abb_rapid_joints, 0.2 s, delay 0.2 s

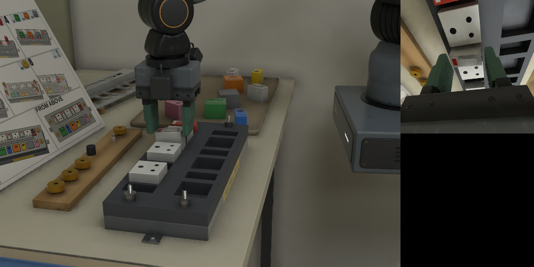R joints -31 37 91 0 53 128, 492 260 81, -1 0 -100, -99 12 1, 50. Torso joints 475. Base. Camera 345 1098 381, 11 -93 -35, -99 -11 -1
MoveAbsJ [-31.0,37.2,90.7,0.2,52.6,127.6], vmax, fine, tool0;
g_MoveTo 49.7;
Set_torso [475.3];
Set_base [0.0,0.0,0.0];

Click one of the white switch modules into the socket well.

MoveAbsJ [-31.1,37.0,90.7,0.2,52.8,127.7], vmax, fine, tool0;
g_MoveTo 35.7;
